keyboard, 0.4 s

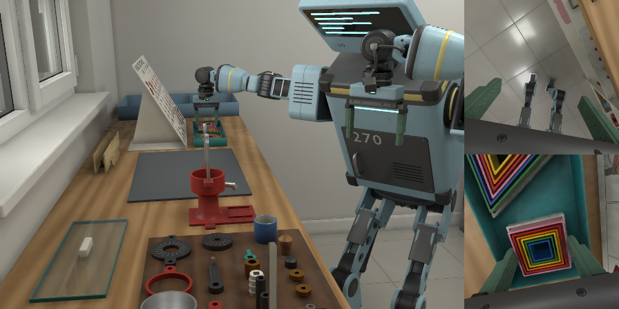R -119 445 2053, -1 100 0, -100 -1 -9, 69. L 325 277 1098, 0 100 0, -78 0 63, 110. Base. Camera 1328, -1 28 96, 100 2 0

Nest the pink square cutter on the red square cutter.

R> f2 z10
